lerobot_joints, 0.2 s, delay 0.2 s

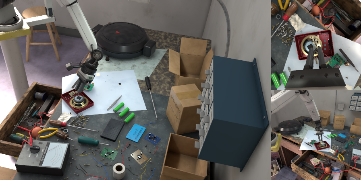R joints -34 59 93 -36 51 -33, 509 170 68, 4 -52 -85, -100 -9 1, 12. Camera 1425 -192 926, -60 45 -66, 54 84 8
{"j1.pos": -34.4, "j2.pos": 59.1, "j3.pos": 92.8, "j4.pos": -35.7, "j5.pos": 50.9, "j6.pos": -32.6, "grip.pos": 18}

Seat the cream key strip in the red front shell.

{"j1.pos": -34.4, "j2.pos": 58.5, "j3.pos": 94.0, "j4.pos": -36.0, "j5.pos": 50.3, "j6.pos": -32.0, "grip.pos": 12}
